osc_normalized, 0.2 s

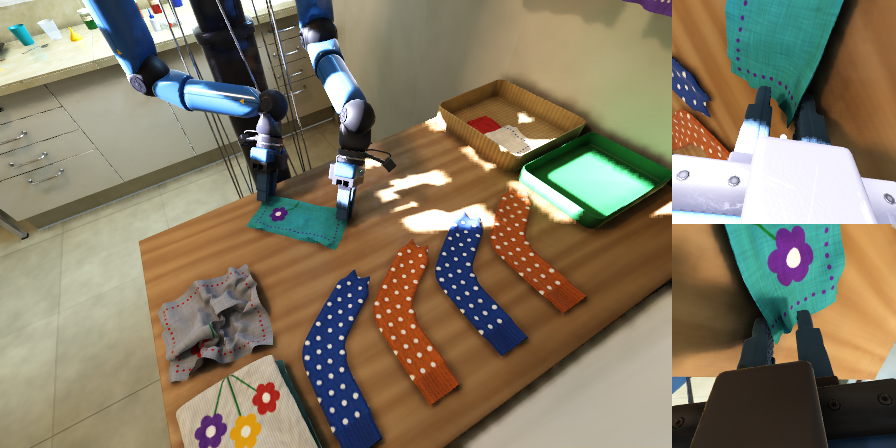R 358 -79 25, 41 -42 -81, 57 -57 59, 24. L 514 73 25, 42 -41 -81, -57 57 -59, 24. Base. Camera 984 -113 601, -60 21 -77, 42 90 -8

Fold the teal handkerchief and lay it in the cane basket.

[-0.060, 0.061, 0.013, 0.048, 0.051, 0.000, 0.49, -0.065, 0.068, 0.013, 0.034, 0.053, 0.000, 0.49, 0.000, 0.000, 0.000]
